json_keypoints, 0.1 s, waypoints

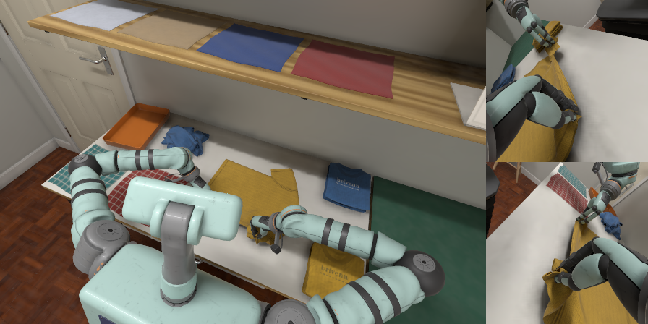R 386 -79 859, -7 2 -100, 32 95 0, 1, tips 13 32 105, 18 43 106, 4 46 105. L 441 157 835, -9 0 -100, 1 100 0, 0, tips 10 -35 103, 19 -42 105, 6 -47 105. Base. Camera -2 -145 1641, 64 22 -74, 38 -92 5
{"right": {"points": [394.1, -81.4, 978.5, 382.8, -89.0, 858.8, 389.4, -69.5, 858.7], "thumb": [13.5, 31.6, 104.6], "index": [18.3, 43.3, 105.9], "middle": [4.2, 46.1, 105.1]}, "left": {"points": [452.1, 156.8, 954.1, 441.6, 166.6, 834.5, 441.4, 146.6, 834.5], "thumb": [9.5, -34.5, 103.4], "index": [18.5, -41.9, 105.4], "middle": [5.9, -46.7, 104.7]}, "base": [0.0, 0.0, 0.000]}

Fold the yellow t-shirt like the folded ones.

{"right": {"points": [407.8, -87.1, 998.4, 395.9, -94.2, 878.8, 402.3, -75.2, 878.7], "thumb": [18.9, 70.1, 80.2], "index": [14.0, 14.9, 88.7], "middle": [4.2, 32.5, 97.5]}, "left": {"points": [461.1, 158.9, 963.6, 446.2, 168.5, 844.5, 446.0, 148.5, 844.6], "thumb": [18.1, -69.9, 79.9], "index": [14.0, -15.1, 88.9], "middle": [4.4, -34.0, 98.2]}, "base": [0.1, 0.2, 0.000]}
